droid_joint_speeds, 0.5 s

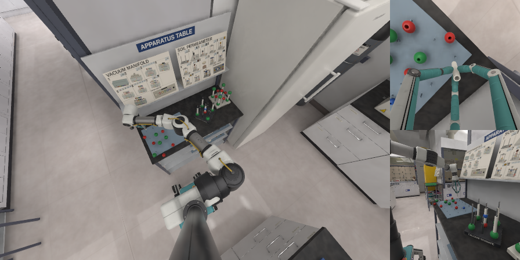R joints 80 -7 -91 51 76 -80 44, 702 132 107, 13 1 -99, 96 26 12, 8, tips 0 -9 199, 10 6 199, -8 5 199. Torso joints 456. Base. Camera 37 -29 1110, 39 -20 -90, -45 -89 0

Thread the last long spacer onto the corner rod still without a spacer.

[0.07, 0.70, 0.06, 0.91, 0.04, -0.13, 0.18, 1.00, 0.000, 0.000, 0.000, 0.000, 0.000, 0.000, 0.000, 0.000, 0.000, -0.001, 0.000, 0.000, 0.000]
